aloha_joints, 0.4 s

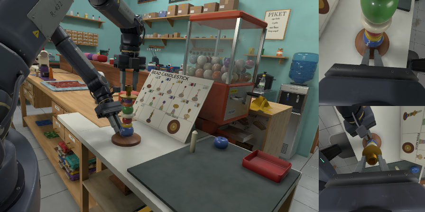R joints -45 55 -19 59 -1 78 130, 514 85 221, 0 0 -100, 99 -13 0, 36. L joints 21 48 12 99 23 32 -111, 505 131 34, 14 -64 -76, -98 -21 0, 13. Torso joints 561. Base. Camera 103 -543 355, 66 71 -26, 75 -66 9
[0.362, 0.838, 0.217, 1.725, 0.396, 0.561, -1.943, 0.12, -0.790, 0.966, -0.337, 1.036, -0.017, 1.355, 2.277, 0.33, 0.561, 0.000, 0.000, 0.000]

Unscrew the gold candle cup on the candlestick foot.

[0.358, 0.852, 0.211, 1.724, 0.393, 0.545, -1.943, 0.12, -0.804, 0.973, -0.368, 1.030, 0.008, 1.362, 2.413, 0.15, 0.560, 0.000, 0.000, 0.000]
